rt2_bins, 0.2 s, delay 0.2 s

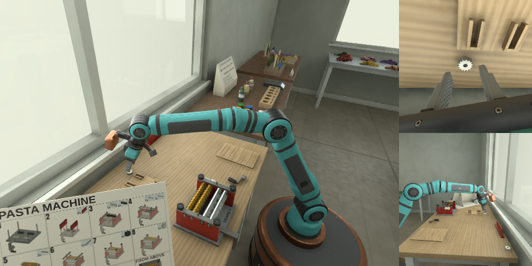R 890 439 49, 28 9 -96, -30 95 0, 44. Base. Camera 302 1057 740, 33 -78 -53, -91 -42 6

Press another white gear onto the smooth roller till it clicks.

0 128 128 125 128 128 128 152 128 128 128
